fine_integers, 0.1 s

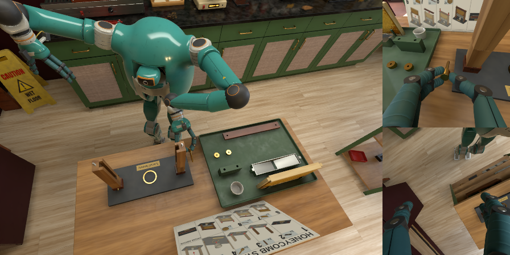R 344 -305 1206, 0 0 -100, 0 100 0, 126, tips 0 -75 146, 12 74 147, -12 74 147. L 414 262 943, 62 49 -61, 56 -83 -9, 7, tips 0 13 145, 12 -12 148, -12 -11 146. Base. Camera 794 301 1742, -53 -5 -85, -19 98 6
34401,-30524,120613,11,-31375,2,12610,0,-7491,14558,1151,7366,14673,-1151,7365,14673,41420,26237,94327,-24609,-6935,-11627,719,0,1273,14483,1152,-1170,14769,-1151,-1143,14584,0,0,0

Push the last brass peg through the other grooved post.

34356,-30563,120707,6,-31389,-15,12610,0,-7487,14559,1152,7360,14675,-1152,7360,14675,41124,23154,92492,-23009,-5324,-12924,19,0,223,14019,1151,-340,14457,-1151,-533,14342,0,13,2
